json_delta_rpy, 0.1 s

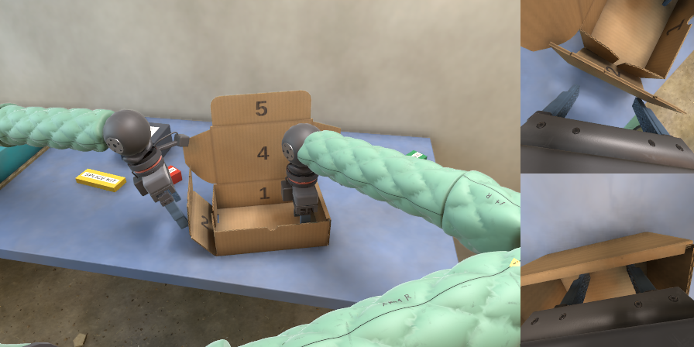R 680 -304 815, 0 0 -100, -91 -42 0, 65. L 573 -52 879, 12 -31 -94, -78 -62 10, 96. Camera -33 -470 1466, 77 28 -57, 32 -95 -3

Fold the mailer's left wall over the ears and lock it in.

{"right": {"position": {"x": 0.1, "y": -0.2, "z": -0.2}}, "left": {"position": {"x": 7.1, "y": -16.1, "z": 4.1}, "rotation": {"roll": -0.5, "pitch": 1.2, "yaw": 3.1}}}
